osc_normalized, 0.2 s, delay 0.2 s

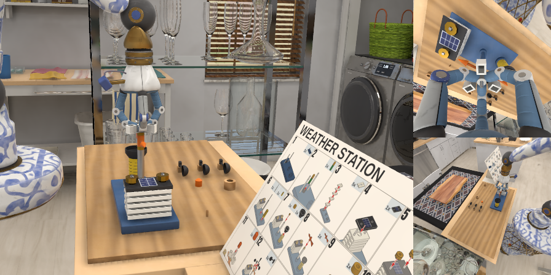R 409 -128 1070, 1 -2 -100, 0 100 -2, 11, tips 0 -14 132, 12 6 132, -11 6 132. Base. Camera 281 -1132 1336, 26 93 -27, 96 -26 3

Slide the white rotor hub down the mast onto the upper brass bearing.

[0.000, 0.000, 0.000, 0.000, 0.000, 0.000, 0.76, 0.000, -0.016, 0.001, 0.011, 0.006, 0.001, -0.013, 0.006, 0.001, 0.000, 0.000, 0.000]
